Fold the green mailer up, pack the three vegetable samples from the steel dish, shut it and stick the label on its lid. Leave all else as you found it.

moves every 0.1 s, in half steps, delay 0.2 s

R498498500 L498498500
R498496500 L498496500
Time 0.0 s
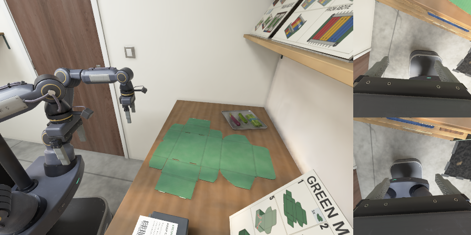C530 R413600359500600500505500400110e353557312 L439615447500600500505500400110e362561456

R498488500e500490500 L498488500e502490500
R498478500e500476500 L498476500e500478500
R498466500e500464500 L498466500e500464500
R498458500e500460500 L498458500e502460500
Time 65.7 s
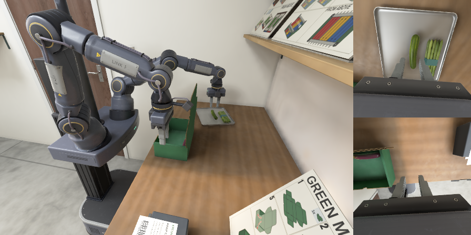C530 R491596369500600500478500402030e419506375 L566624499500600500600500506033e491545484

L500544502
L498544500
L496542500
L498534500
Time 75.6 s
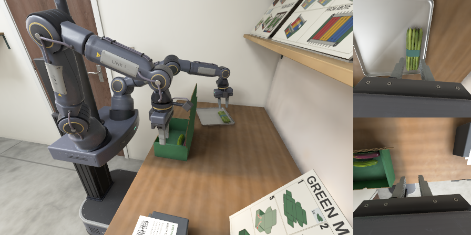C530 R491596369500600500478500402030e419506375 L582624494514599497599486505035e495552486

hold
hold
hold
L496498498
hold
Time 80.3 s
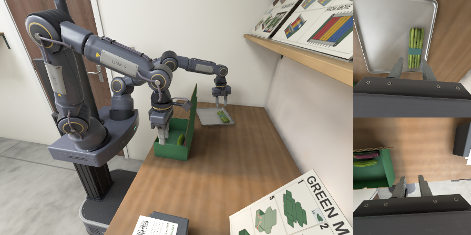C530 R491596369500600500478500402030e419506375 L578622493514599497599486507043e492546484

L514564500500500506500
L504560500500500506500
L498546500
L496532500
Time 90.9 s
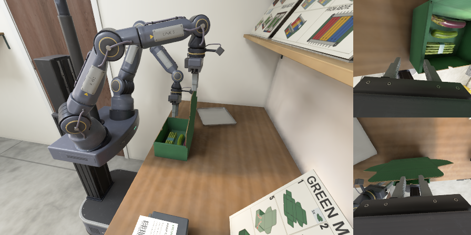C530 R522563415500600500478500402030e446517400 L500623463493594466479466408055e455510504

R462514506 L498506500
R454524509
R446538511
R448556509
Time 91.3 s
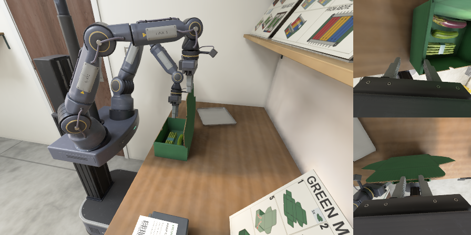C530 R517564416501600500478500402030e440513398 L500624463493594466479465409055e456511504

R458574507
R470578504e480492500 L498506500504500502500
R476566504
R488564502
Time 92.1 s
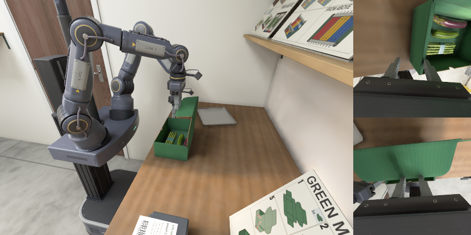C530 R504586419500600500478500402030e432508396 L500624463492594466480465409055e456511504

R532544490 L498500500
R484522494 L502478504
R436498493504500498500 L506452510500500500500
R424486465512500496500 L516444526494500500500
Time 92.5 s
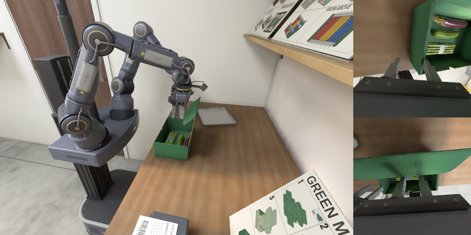C530 R510599418500600500478500402030e439512398 L500624463492594466480465408055e456511504

R439488427518500496500 L533454544492500500500
R457494403522500496500 L543466551490500502500
R461494398522500496500 L545468551490500502500
R467494398522500496500 L543468551490500502500
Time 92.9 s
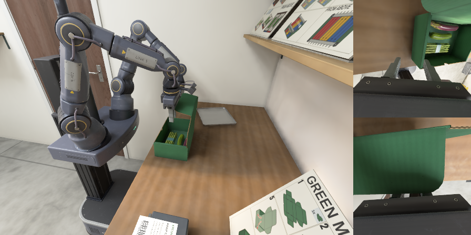C530 R497597408502600509479509403030e428507388 L505614469492592462480462410055e452509508

R475494398524500496500 L543468547490500502500
R495500402526500494500 L548470533492500502500
R517504404528500494500 L554472517e534516490
R535506406530500494500 L562474501498500500500e540518479
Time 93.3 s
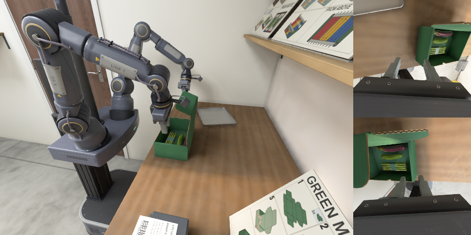C530 R491596386506596526479527406030e417506374 L514607480490589456481455413055e454511511

R549506419526500494500 L566474485
R573504443516500496500 L568474481
R586502469 L562474481
R558502491 L538484490
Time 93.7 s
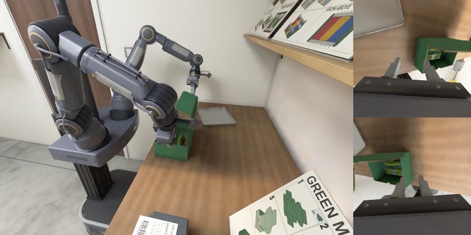C530 R500597368510589545481546413030e425511366 L528601479490588454481453414055e462515508

R522500500 L514492496
hold
hold
hold
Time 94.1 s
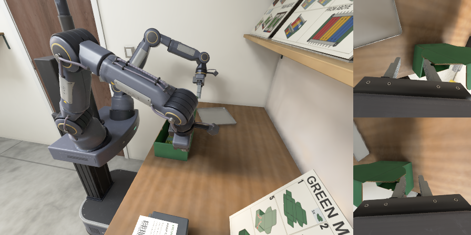C530 R511597366510588546481547414030e437517365 L535599477490588454481453414055e468518506

hold
L498500500
L498502502
hold
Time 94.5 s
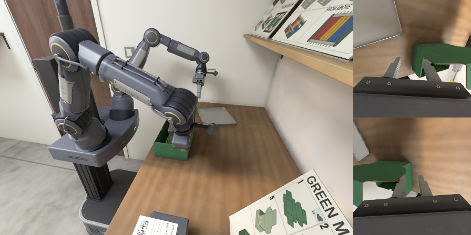C530 R511597366510588546481547414030e436517365 L535599477490588454481453414055e468518506

hold
L498498500
hold
R500498506 L498498494
R506498516 L496498482
R504498524 L492498478
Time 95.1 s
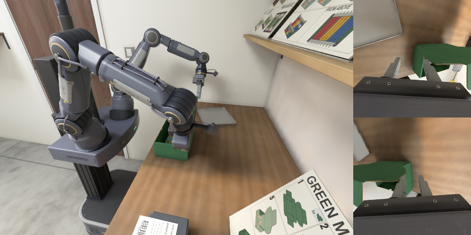C530 R511597366510588546481547414030e436517365 L535599477490588454481453414055e468519506

R494498524 L484498484
R480498520 L474496492
R468498518 L464496496
R462498524e474482510 L456496493
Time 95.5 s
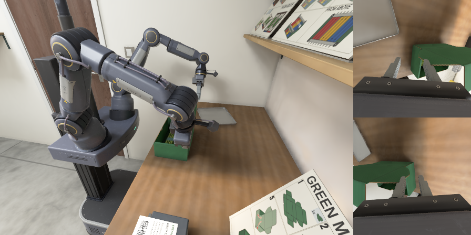C530 R511597369510589545481547414030e436516366 L534599474490588454481453414055e467518505

R456496535502498500500 L448496487
R455496545 L442496479
R459496551 L442496471
R467496552 L446496467
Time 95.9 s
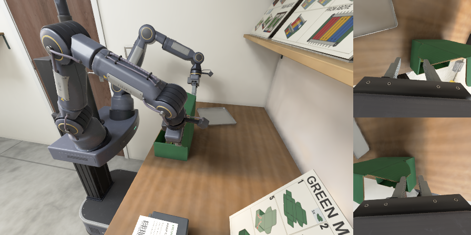C530 R504597373510589545481546413029e430512367 L526599474490589455481454413054e460514507

R477496558 L453496459
R489498560 L465496450
R499498562 L473498444
R498498528 L486498474
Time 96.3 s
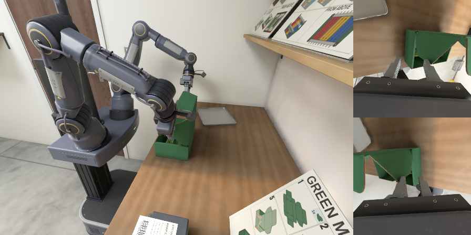C530 R497597384510588546481547414030e423509369 L515598467490588454481453414055e453510508

R488498474 L500498528
R483498434 L513498568
R487498420 L523498578
R507500428 L537500564
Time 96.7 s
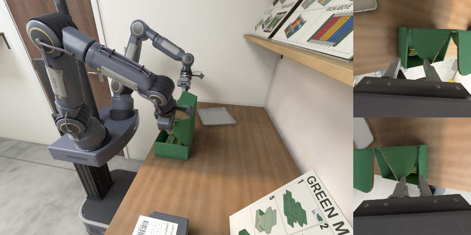C530 R496597389510588546481547414030e422508370 L513598462490588454481453414055e451509507

R533502440 L552502539
R552500469500502500500 L558498505500498502500
R558492507500506502500 L550490469500494504500
R558482535500508504500 L537482444502492504500
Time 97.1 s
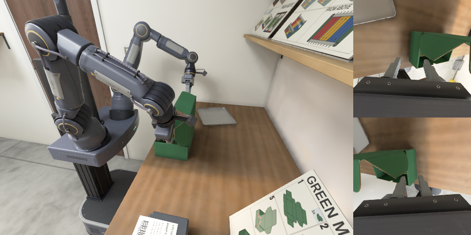C530 R498597374510588546481547414030e425510367 L520598475490588454481453414055e456512509

R557476549500510504500 L529478432502490504500
R543480541502508504500 L519480444502492502500
R518490522 L508490472
L500496492500498500500
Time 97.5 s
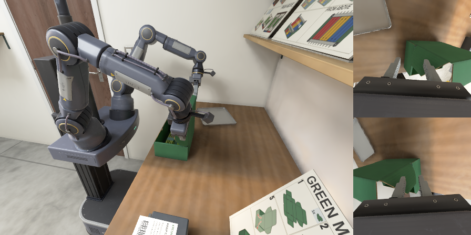C530 R511594379510588546476547415030e434513369 L530595466489588454487453413055e463515503

hold
R498498500
hold
R498498502 L496498500
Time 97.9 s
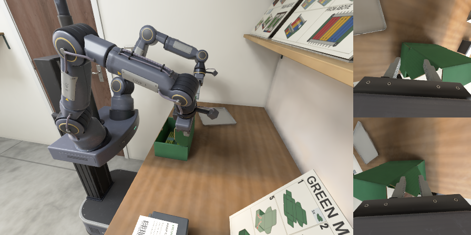C530 R514593382510588546474547416030e436514370 L531594462490589455489454412055e464515502

R494498512 L492496492
R490496522498502500500 L486496484498502500500
R490496528 L482496480
R492498528 L482498480
R494498528 L486498478
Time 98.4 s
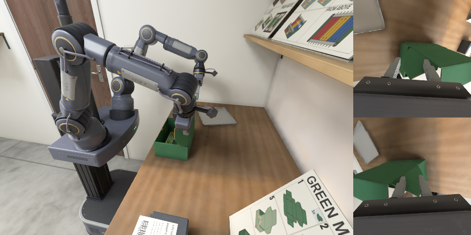C530 R513592384510588546473547416030e435513371 L530594460490588454489453412055e463515501

R494500526 L484498480
R476506524 L468504490
R452512523e466484504 L448510501
R438518525e460484503 L436518505
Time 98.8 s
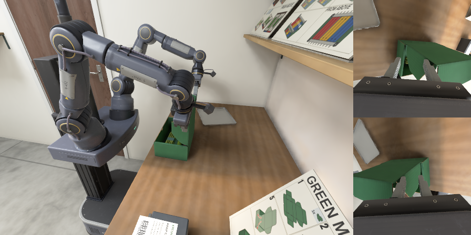C530 R512592388510589545473546415029e433512373 L527594457490588454489453412054e462514501

R440524525502500500500e462486498 L436524505
R442532525e468490496 L438530505
R446536523 L440534505
R448542523 L444540505
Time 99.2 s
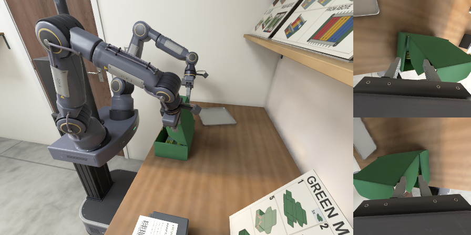C530 R501595391511589545473546416029e425509372 L516597459490588454489453412054e454510505

R452546521 L448544503
R458550519 L454550503
R462548512 L462548506
R472526482 L482526528
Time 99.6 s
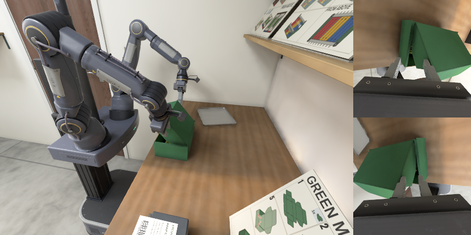C530 R491603393511589545473546416029e419507371 L506605461490588454489453412054e450509508

R479502454 L503502550
R487492458 L507492544
R494496484
hold
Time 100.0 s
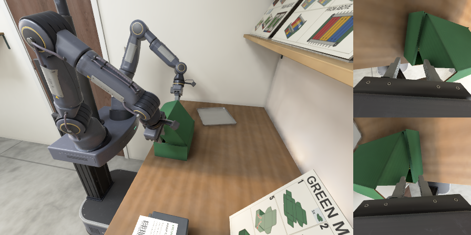C530 R485609390511588546473547416030e418508369 L502611467490588454489453413055e450509510

L500500500
R496496500498496498538 L500498504502500498475
R488486502488480488500 L508486518512502488500
R478474504476464478500 L516474534520504476500
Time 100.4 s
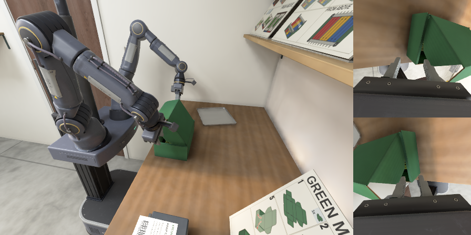C530 R485609388511588546473547416030e418508369 L503610469489588454489453413055e449509511

R472468504470456472500 L521466544526504470500
R474466504470452472500 L523466548526504470500
R478466506470452472500 L529474554526502472500
R482464508470454474500 L539484562524498474500
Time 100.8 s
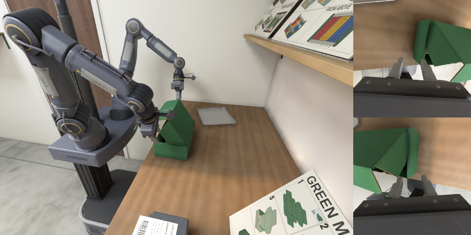C530 R481604388514592535498536407051e408506369 L506606475501594465481466408035e442507512

R488462512468456476500 L551502575518488478500
R494458516464456480500 L563516589514480482500
R500458518462458484500 L569526599510476484500e534506486
R504454520462458486500 L571526601510476484500
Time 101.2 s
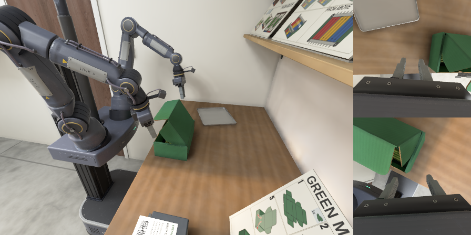C530 R478597390522595520535512407068e396505367 L514603488520596481479485403030e437506514

R506452524462458486500 L573528603510476482500
R508454528464458486500 L571530601510476482500
R515466540466458486500 L567534593510476484500
R521478556468458488500 L561544579510478486500
